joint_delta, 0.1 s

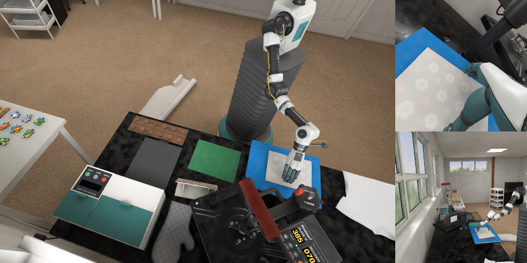R joints 39 18 54 -12 -67 47, 592 -481 138, 0 0 -100, 59 -81 0, 96, tips 15 -20 119, 21 113 120, 4 114 120, -12 115 117, -28 112 97. Torso joints 426. Base. Camera 635 -1170 1124, -43 36 -83, 58 81 4

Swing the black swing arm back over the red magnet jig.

R504507551511447482500t500500500i500500500m500500500r500500500l500500500 B500500500
